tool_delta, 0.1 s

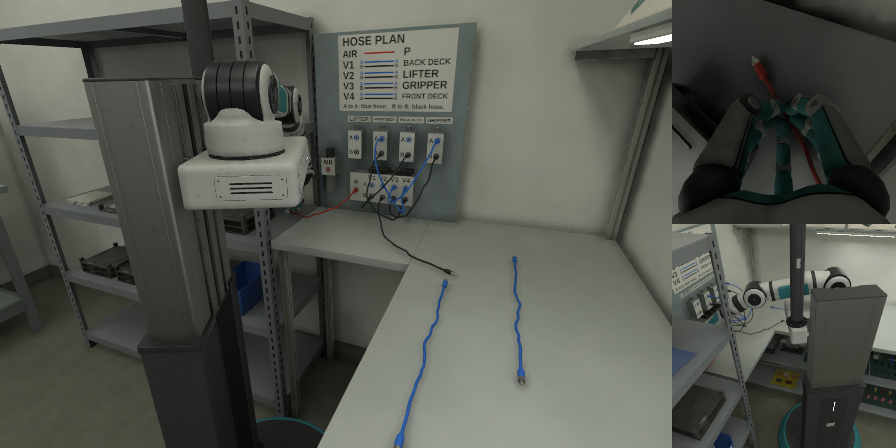R -224 522 1508, -37 78 50, 47 62 -63, 11, tips 0 -13 145, 12 -4 145, 9 11 145, -9 11 145, -12 -4 144. Base. Camera 530, -1 37 93, 100 2 0

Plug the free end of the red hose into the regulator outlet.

R500500500500500500489t500504498i495502497m495495496r505495496l506502497 B500500500
